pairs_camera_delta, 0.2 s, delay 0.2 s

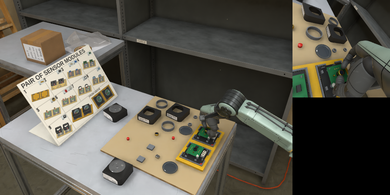R 255 140 1149, 5 82 57, -18 -55 81, 12, tips 22 34 128, 24 77 130, 8 53 84, -13 51 74. Base. Camera 829, -3 -82 -58

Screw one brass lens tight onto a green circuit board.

position x=-2 y=-2 z=+0 rotation rx=-0.6 ry=-23.1 rz=-15.3 grip=-2 thumb thumb_x=+0 thumb_y=+1 thumb_z=+0 index index_x=+0 index_y=+0 index_z=+0 middle middle_x=+0 middle_y=-1 middle_z=+6 ring ring_x=+0 ring_y=-2 ring_z=+6 | base forward=+0 left=+0 turn_left=+0.0
